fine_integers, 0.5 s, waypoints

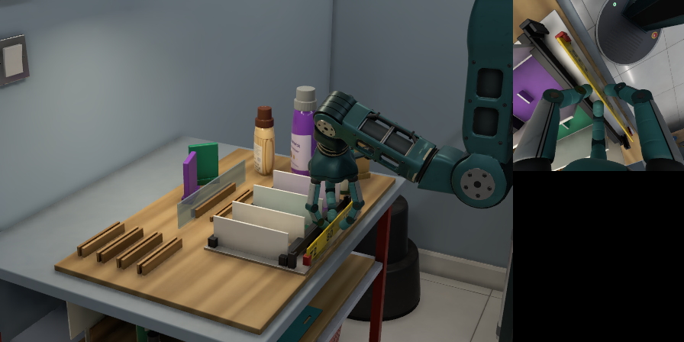R 263 -186 905, -5 5 -100, 4 100 5, 22, tips 0 -20 152, 17 10 152, -17 10 152. Base. Camera 490 1038 1519, -6 -92 -38, -100 6 0
26308,-18561,90485,-526,-30862,-712,2233,0,-1955,15244,1686,974,15238,-1678,969,15231,0,0,0

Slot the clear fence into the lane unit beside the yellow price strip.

28268,-21027,95915,-1308,-31079,-221,3785,0,-2755,15244,2379,1369,15237,-2376,1368,15230,0,0,2
